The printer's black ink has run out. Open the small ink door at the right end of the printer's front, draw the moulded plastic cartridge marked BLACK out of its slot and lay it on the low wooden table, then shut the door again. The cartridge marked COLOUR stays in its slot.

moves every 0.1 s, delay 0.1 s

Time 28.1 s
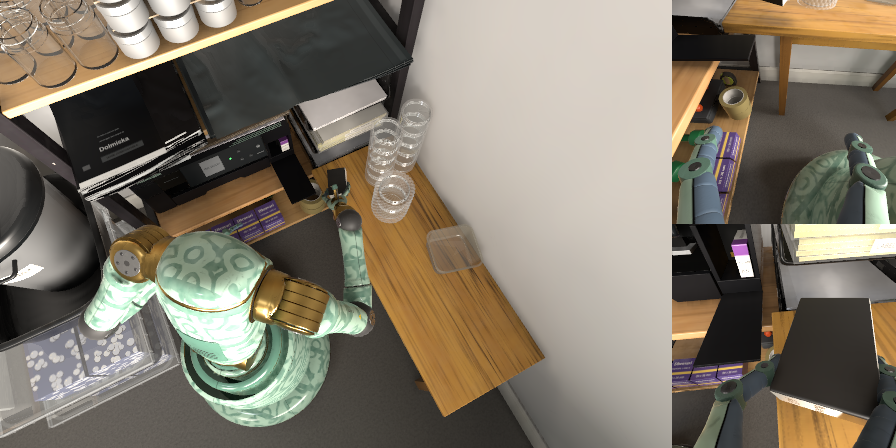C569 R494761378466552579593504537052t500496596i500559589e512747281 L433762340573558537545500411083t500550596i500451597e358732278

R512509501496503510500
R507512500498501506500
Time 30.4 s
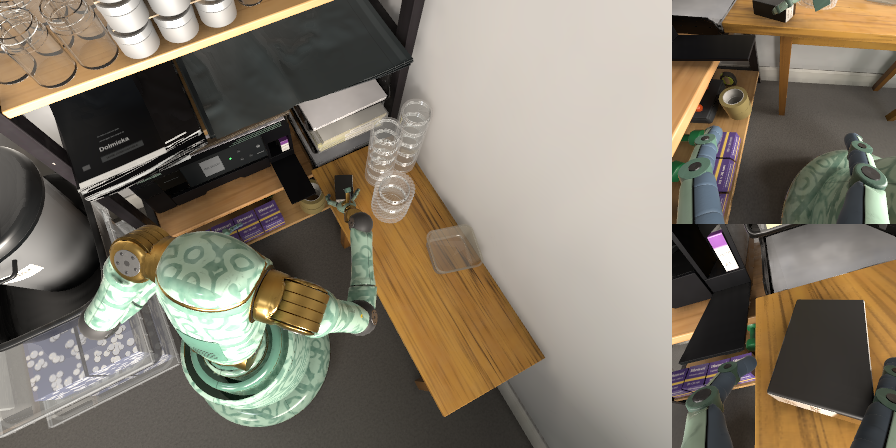C569 R498768378462551577592516535081t500476595i500568585e512746282 L433762340573558537545500411083t500550596i500451597e358732278

Rt500499500
R499499500
hold
Rt500498501
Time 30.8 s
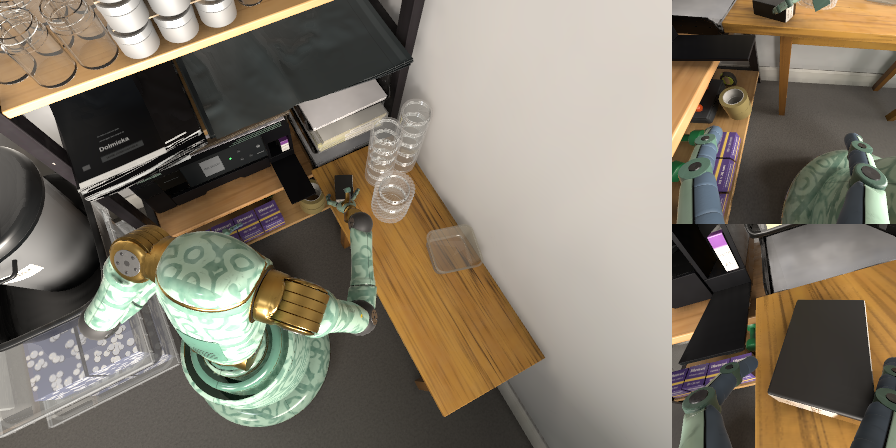C569 R498768378462551577592516535082t500475595i500568585e512747282 L433762340573558537545500411083t500550596i500451597e358732278

Rt500498501
Rt500497501
R500495494
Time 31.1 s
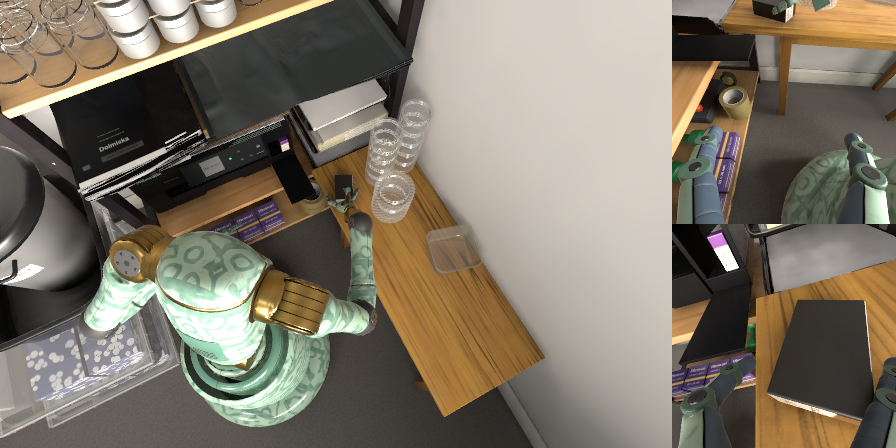C569 R498768378462551577592516535083t500474596i500568585e512747282 L433762340573558537545500411083t500550596i500451597e358732278

R501487484
R502481476
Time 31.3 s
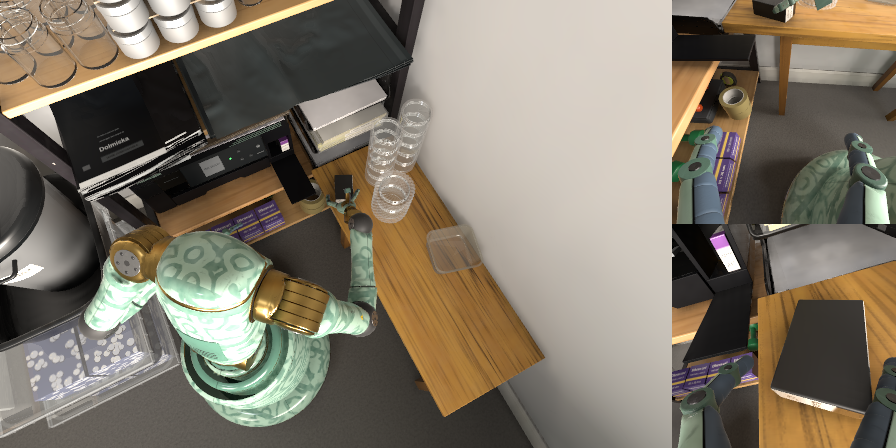C569 R498765374462551577592516535083t500473596i500568585e513746279 L433762340573558537545500411083t500550596i500451597e358732278

R503479474
R502483480
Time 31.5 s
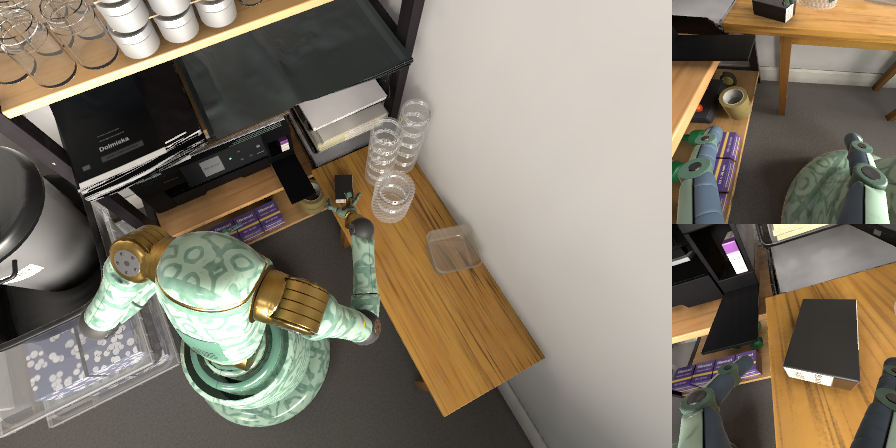C569 R499761368462551577593516535083t500472596i500568585e515745273 L433762339573558537545500411083t500550596i500451597e358732278

hold
R500497498
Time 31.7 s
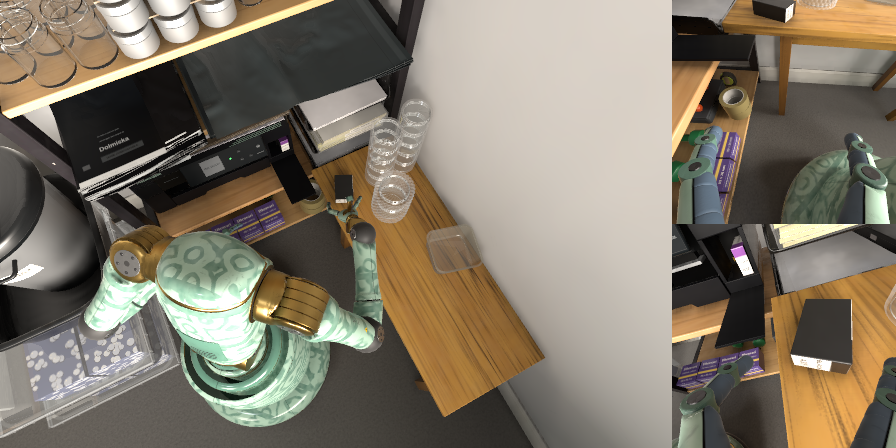C569 R499759367462551577592516534083t500472596i500568585e516744271 L433762340573558537545500411083t500550596i500451597e358732278

hold
hold
R494501498502500500500t500496497i500476512
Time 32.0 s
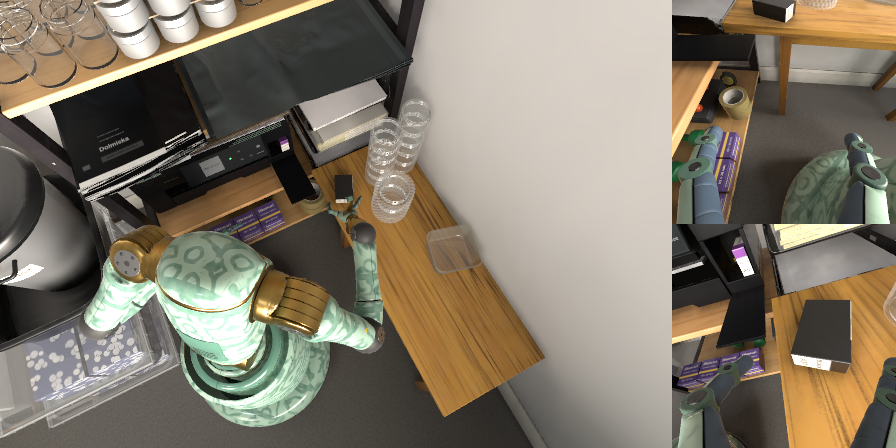C569 R499759367462551577592516535083t500472596i500568585e516744271 L433762340573558537545500411083t500550596i500451597e358732278

R486502497506499500500t500493493
R475504495511497500500t500494493
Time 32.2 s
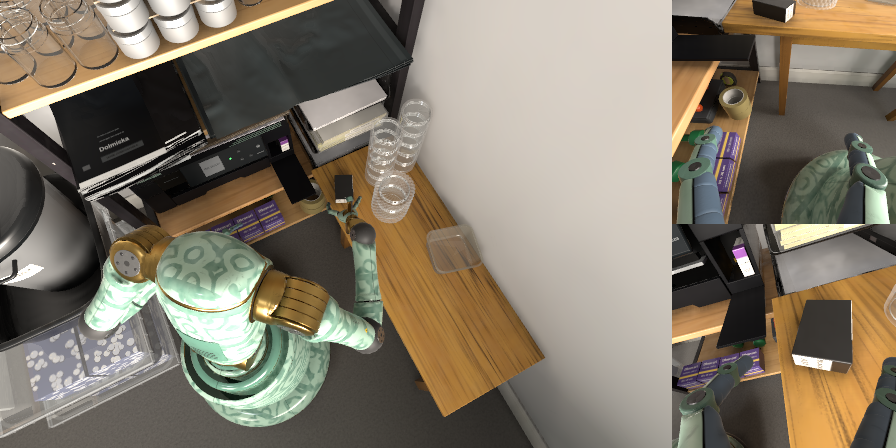C569 R497760367462549578592515535077t500471595i500559591e514745270 L433762340573558537545500411083t500550596i500451597e358732278

R466508494515496500500t500498494i500489503
R463518499516496500500t500501496i500493500e486506495
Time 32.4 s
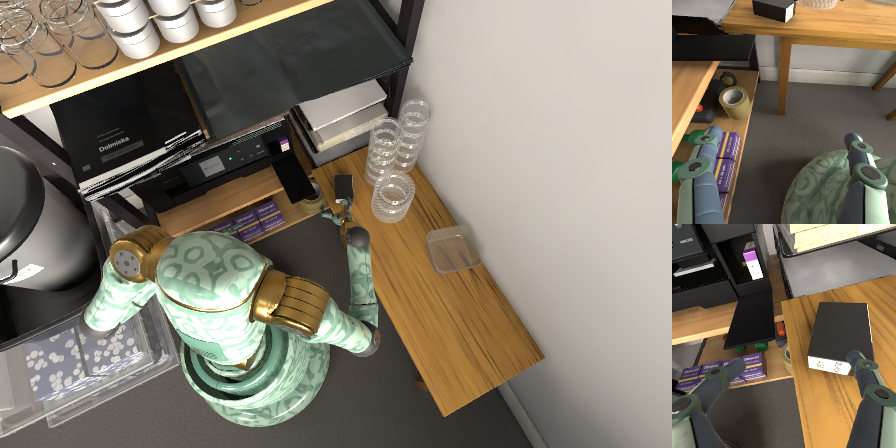C569 R491761366460542582591512539068t500467590i500546596e510746267 L433762340573558537545500411083t500550596i500451597e358732278

R466528506515496500500t500502496i500494498e495504507
R475536511511498499500t500502497i500495496e498504518
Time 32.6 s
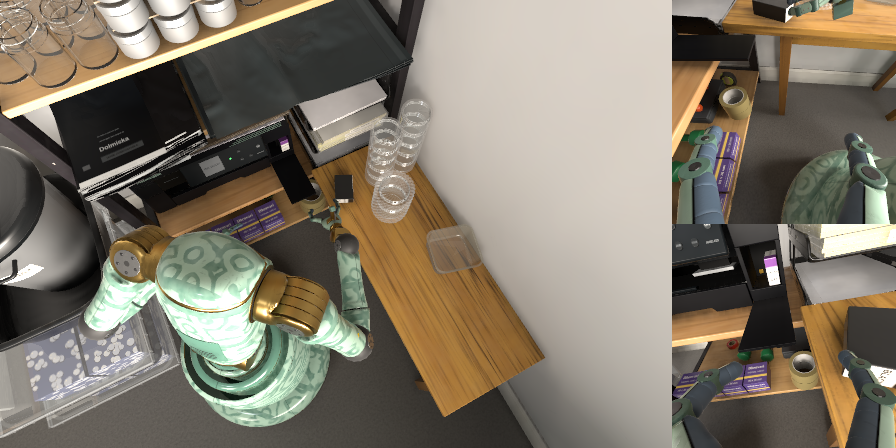C569 R483766366457532585590507543063t500468588i500542597e509747268 L433762339573558537545500411083t500550596i500451597e358732278

R485541516507499499500t500503498i500495495e479511522
R488538522506499499500t500503499i500496495e456518525
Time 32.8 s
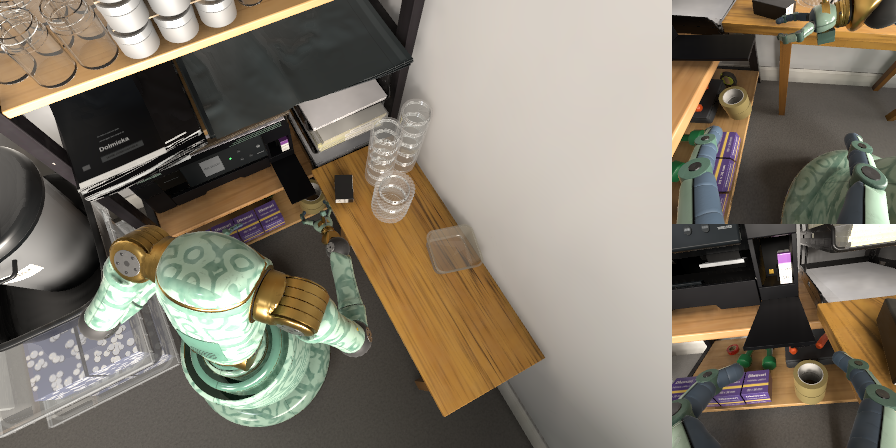C569 R479774369457526586590503544058t500469585i500538594e505749273 L433762340573558537545500411083t500550596i500451597e358732278

R485530527506499500500t500504499i500496495
R481516531t500512499i500496495
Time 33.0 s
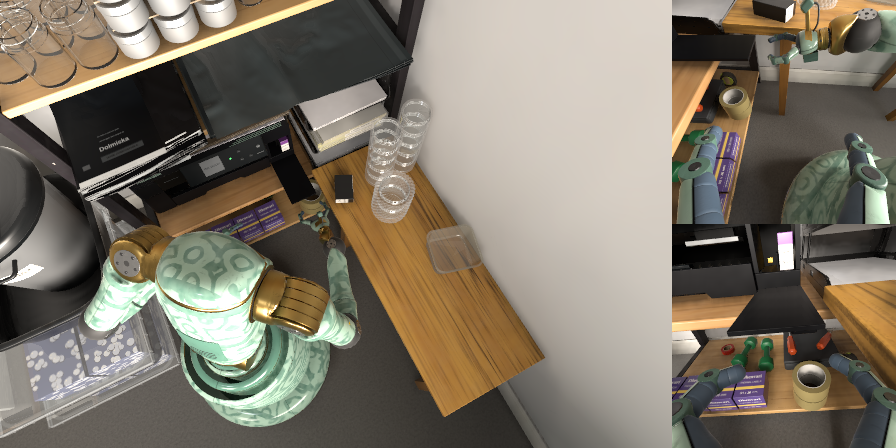C569 R476782375456522587589502545053t500471585i500535591e494753280 L433762340573558537545500411083t500550596i500451597e358732278

R481500533t500512500i500495496
R489480522501500499500t500510500i500495496
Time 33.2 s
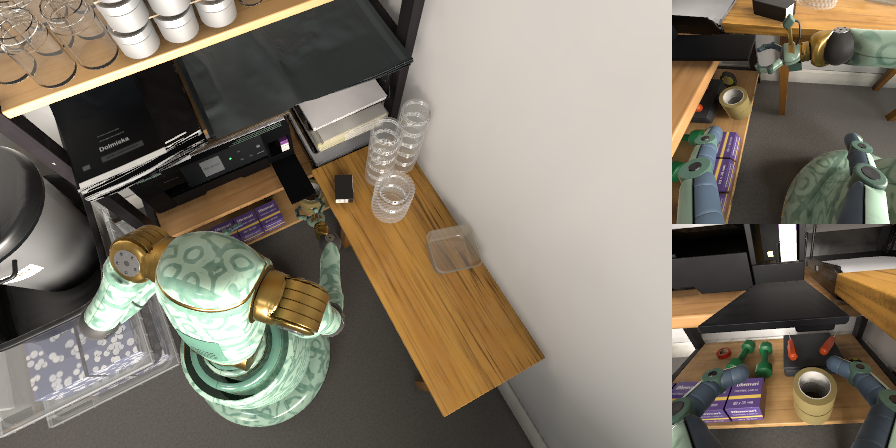C569 R471785382456521587589501545044t500477584i500532588e491753287 L433762340573558537545500411083t500550596i500451597e358732278

R497463507501500500500t500505500i500495497
R499455502502500501500t500501500i500496498
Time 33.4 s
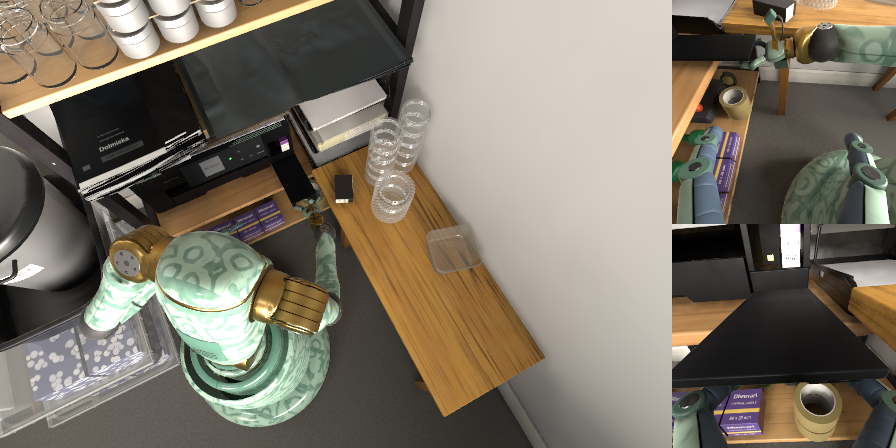C569 R470779386456521587589500545035t500483585i500529586e496752288 L433762340573558537545500411083t500550596i500451597e358732278

R496454507503499501500t500498500i500496499
R493456515502500502500t500492500i500496500
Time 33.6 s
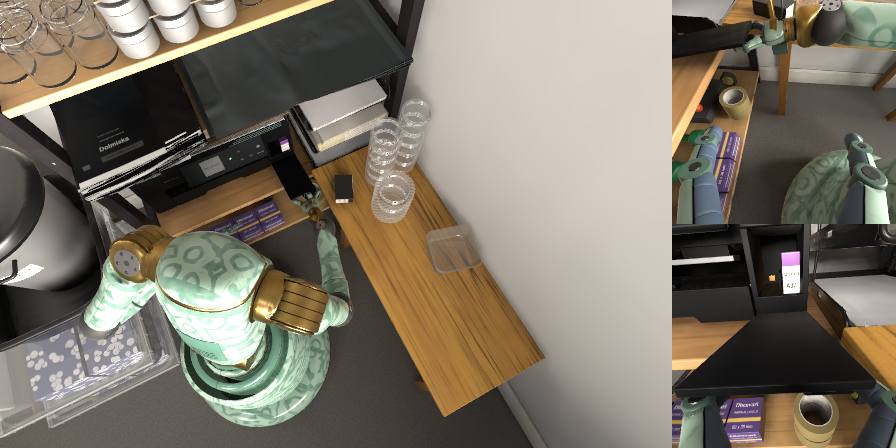C569 R469769387455519588589500545032t500484585i500527585e500751289 L433762339573558537545500411083t500550596i500451597e358732278

R491459520502501502500i500495500
R488463525502500501500i500495500
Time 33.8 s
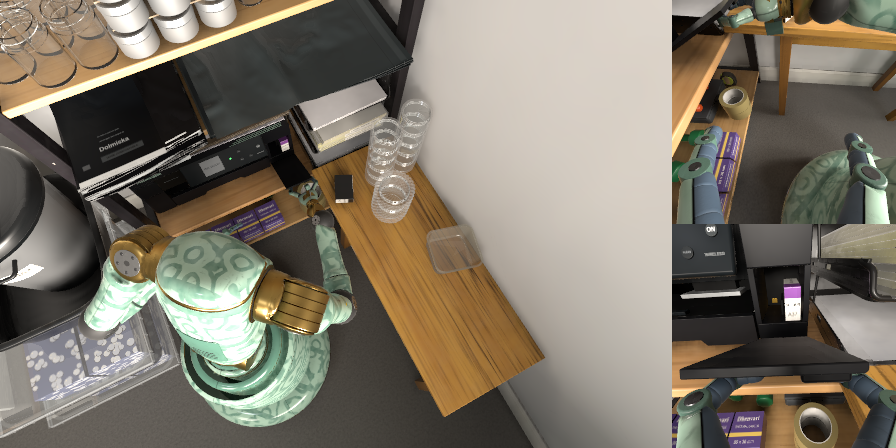C569 R467758392455516588589500545035t500478585i500524585e497751292 L433762340573558537545500411083t500550596i500451597e358732278

R486467529502500501500i500495500
R484472532502500501500i500495500
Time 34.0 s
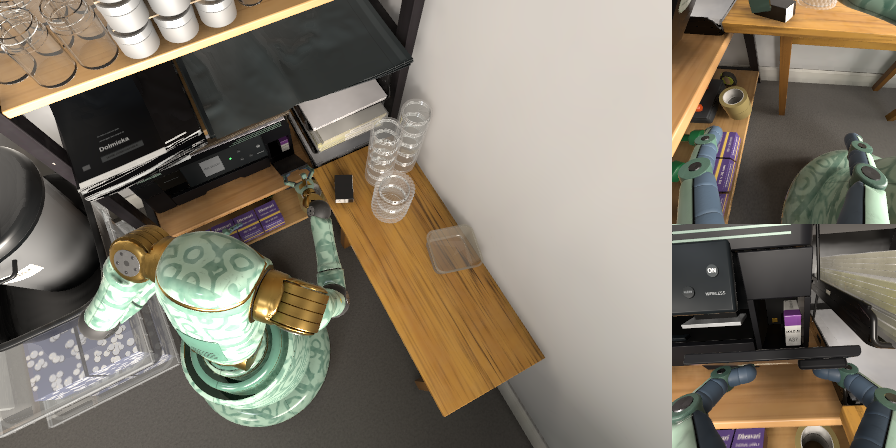C569 R464751399455515588589500545034t500476585i500521585e492751298 L433762340573558537545500411083t500550596i500451597e358732278

R483477533502500501500i500495500
R486484528502500501500i500495500
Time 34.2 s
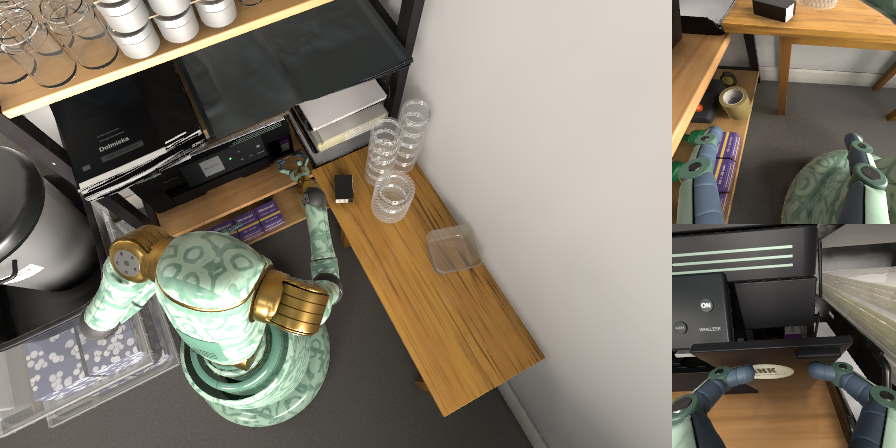C569 R461747404455513588589500545032t500476584i500519585e489749306 L433762340573558537545500411083t500550596i500451597e358732278

R490491520i500495500
R492494515i500495500
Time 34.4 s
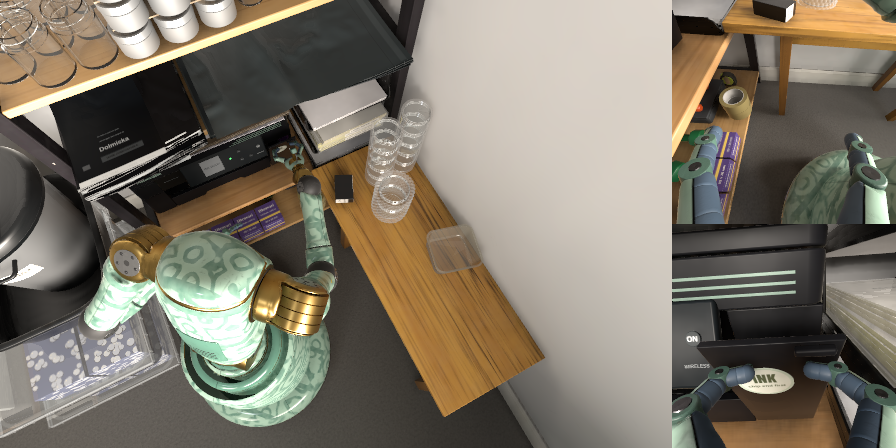C569 R458744410455512588589500545029t500476585i500516585e487747311 L433762340573558537545500411083t500550596i500451597e358732278

R493496512501500500500i500495500
R495498511i500495500
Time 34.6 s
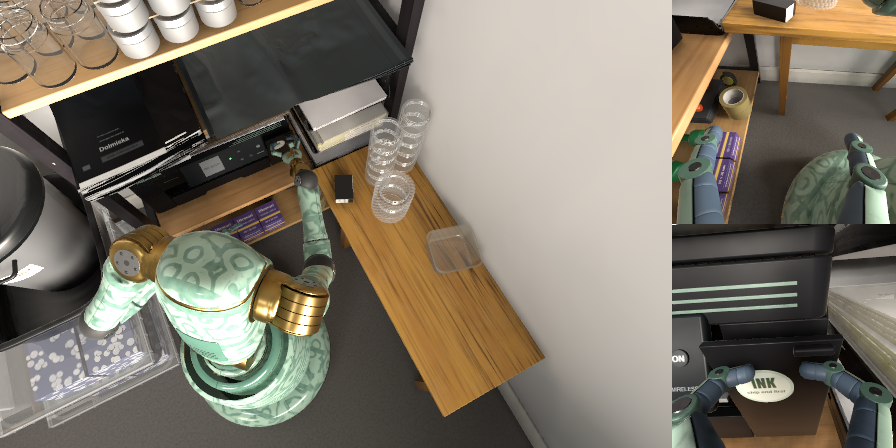C569 R456743414455512588589500546026t500476585i500513585e486745314 L433762340573558537545500411083t500550596i500451597e358732278

R495498510i500495500
R494497510t500505499i500497498
